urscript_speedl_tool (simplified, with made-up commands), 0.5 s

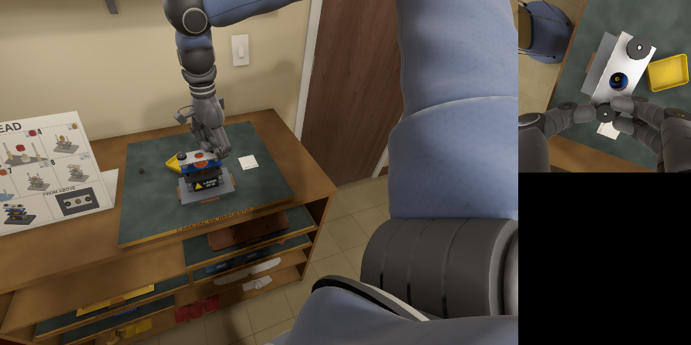R -133 423 520, 0 100 0, -65 0 76, 20, tips 0 -23 158, 15 17 160, -15 22 161. Base. Camera 588, 0 70 71, 100 0 0

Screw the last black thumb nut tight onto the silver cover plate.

speedl(in_tool([-0.002, 0.002, 0.001, 0.00, 0.00, -1.75]), a=5)
rq_move(208)
set_thumb([0.000, -0.003, 0.000])
set_index([0.000, 0.012, 0.000])
set_middle([0.000, 0.001, -0.002])
set_base([0.000, 0.000, 0.000])
